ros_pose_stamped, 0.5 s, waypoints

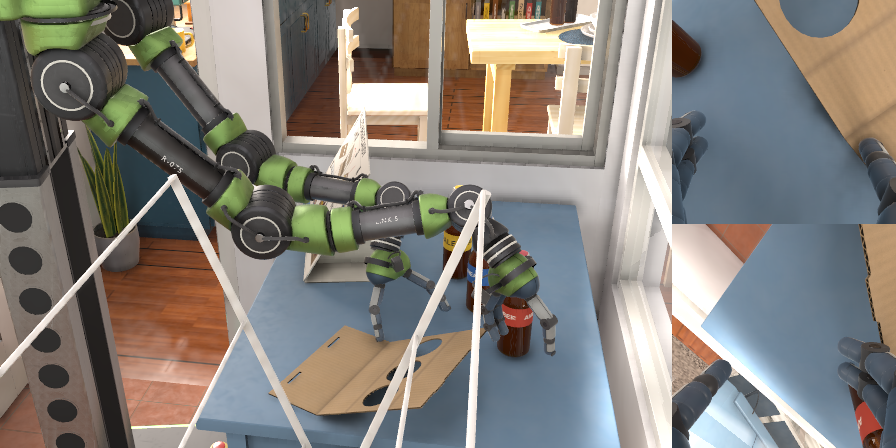R 780 -366 943, 19 -13 -97, -59 78 -22, 88, tips 0 -53 146, 12 52 146, -12 52 147. L 620 -147 837, 37 -48 -80, -92 -27 -27, 126, tips 0 72 145, 12 -71 146, -12 -71 146. Camera 458 -1431 1730, 1 89 -46, 100 -3 -3
right_pose: {position: {x: 0.7802, y: -0.3660, z: 0.9425}, orientation: {x: -0.321, y: 0.940, z: -0.092, w: 0.070}}
right_gripper: {position: 0.0881}
right_thumb: {thumb_x: 0.0000, thumb_y: -0.0532, thumb_z: 0.1458}
right_index: {index_x: 0.0115, index_y: 0.0517, index_z: 0.1464}
right_middle: {middle_x: -0.0115, middle_y: 0.0523, middle_z: 0.1466}
left_pose: {position: {x: 0.6196, y: -0.1467, z: 0.8372}, orientation: {x: 0.735, y: -0.598, z: 0.310, w: 0.071}}
left_gripper: {position: 0.1261}
left_thumb: {thumb_x: 0.0000, thumb_y: 0.0725, thumb_z: 0.1452}
left_index: {index_x: 0.0115, index_y: -0.0713, index_z: 0.1464}
left_middle: {middle_x: -0.0115, middle_y: -0.0713, middle_z: 0.1464}

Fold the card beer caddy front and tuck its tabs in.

right_pose: {position: {x: 0.7859, y: -0.3685, z: 0.8934}, orientation: {x: -0.345, y: 0.935, z: -0.071, w: 0.051}}
right_gripper: {position: 0.0878}
right_index: {index_x: 0.0115, index_y: 0.0519, index_z: 0.1464}
left_pose: {position: {x: 0.6195, y: -0.1459, z: 0.8261}, orientation: {x: 0.731, y: -0.601, z: 0.319, w: 0.049}}
left_gripper: {position: 0.1115}
left_thumb: {thumb_x: 0.0000, thumb_y: 0.0665, thumb_z: 0.1482}
left_index: {index_x: 0.0115, index_y: -0.0712, index_z: 0.1465}
left_middle: {middle_x: -0.0115, middle_y: -0.0712, middle_z: 0.1465}
